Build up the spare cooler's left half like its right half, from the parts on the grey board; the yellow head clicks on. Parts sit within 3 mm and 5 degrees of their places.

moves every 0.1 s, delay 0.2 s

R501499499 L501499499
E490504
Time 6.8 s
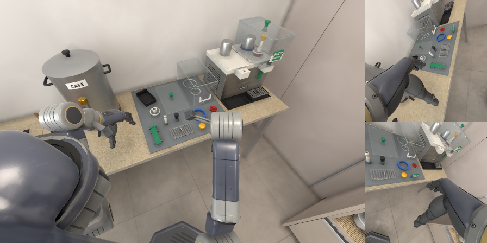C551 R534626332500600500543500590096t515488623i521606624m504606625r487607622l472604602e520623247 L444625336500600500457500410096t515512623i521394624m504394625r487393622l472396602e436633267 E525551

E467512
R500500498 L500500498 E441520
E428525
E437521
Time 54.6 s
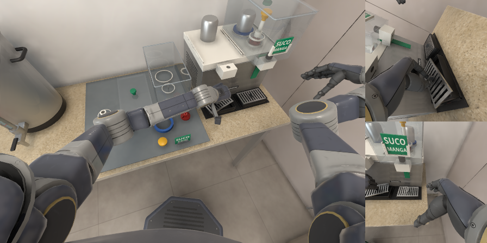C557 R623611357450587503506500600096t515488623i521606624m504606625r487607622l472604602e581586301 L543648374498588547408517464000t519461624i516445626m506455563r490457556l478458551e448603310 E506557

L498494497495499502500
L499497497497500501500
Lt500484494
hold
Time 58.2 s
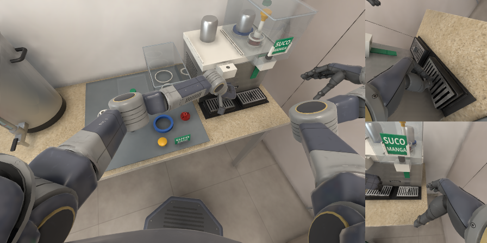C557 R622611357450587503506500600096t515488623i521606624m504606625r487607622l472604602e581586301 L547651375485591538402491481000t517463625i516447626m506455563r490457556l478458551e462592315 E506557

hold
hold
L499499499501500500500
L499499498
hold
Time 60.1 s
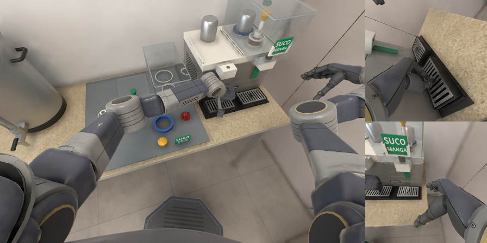C557 R622611357450587503506500600096t515488623i521606624m504606625r487607622l472604602e581586301 L547652375488591539403497478000t517463625i516447626m506455563r490457556l478458551e459594314 E506557

L498500499
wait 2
Lt499494498i501505498
Lt500501500i500501500
Lt500502500i500499500
L498500499500500499500t500503500i500498500
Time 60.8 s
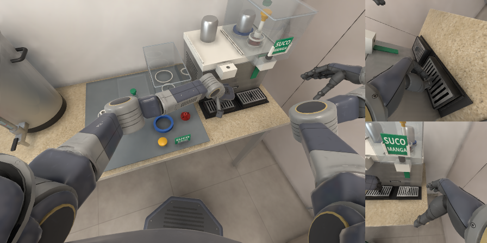C557 R622611358450587503506500600096t515488623i521606624m504606625r487607622l472604602e581586301 L547653375489591539403498478000t516463625i516446626m506455563r490457556l478458551e458595314 E506557

Lt500504500i500497499
Lt500507499i499490499m500501503r500501502l500501501
Lt499509499i498485498m500501507r500502505l500500503
Lt499506499i499488499m500500505r500501504l500501504
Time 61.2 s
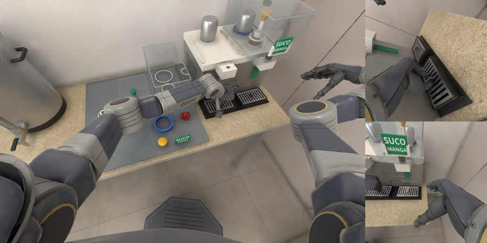C557 R622611357450587503506500600096t515488623i521606624m504606625r487607622l472604602e581586301 L546653375490591539403499478002t516467625i516445626m506455563r490457556l478458551e458595314 E506557

Lt499503500i499494500m500500502r500502506l501503504
Li500500501m500500502r500501505l501502505
Lr500501504
Lm500500502
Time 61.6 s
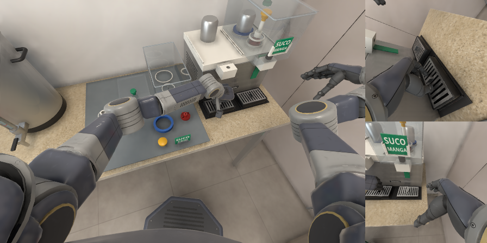C557 R623611357450587503506500600096t515488623i521606624m504606625r487607622l472604602e581586301 L546653375490591539403499478015t515474624i515432625m506456569r490459562l478461556e458595314 E506557

L499498499m500500502r500500502l500500501
Lm500500502r500500501
Lm500500502
Lm500500502
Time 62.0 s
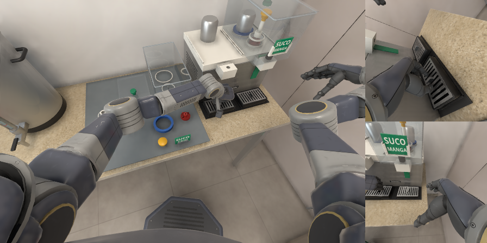C557 R623611357450587503506500600096t515488623i521606624m504606625r487607622l472604602e581586301 L546653375490591539403499478015t515474624i515432626m506456571r490460566l478461559e458595314 E506557

Lm500500502
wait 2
L499496497
L500492495
L500487492
L498484488
